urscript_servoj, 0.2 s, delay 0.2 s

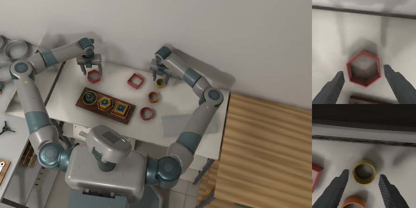R joints 82 28 -83 84 -97 92 -114, 683 -149 57, 0 0 -100, -17 -98 0, 62. L joints 95 38 -105 88 95 -79 57, 670 253 57, 0 0 -100, 13 -99 0, 82. Torso joints 643. Base. Camera -227 -184 1633, 43 2 -90, 14 -99 4
servoj([1.4349, 0.4813, -1.4504, 1.4610, -1.6952, 1.6109, -1.9961]) # right
rq_move(131) # right
servoj([1.6639, 0.6707, -1.8310, 1.5445, 1.6513, -1.3703, 0.9911]) # left
rq_move(91) # left
set_torso([0.643])
set_base([0.000, 0.000, 0.0000])

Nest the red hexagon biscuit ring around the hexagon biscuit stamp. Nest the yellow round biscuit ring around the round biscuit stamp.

servoj([1.4272, 0.4794, -1.4537, 1.4569, -1.7012, 1.6030, -1.9979]) # right
servoj([1.6546, 0.6684, -1.8328, 1.5421, 1.6450, -1.3625, 0.9920]) # left
set_base([0.000, 0.000, -0.0001])
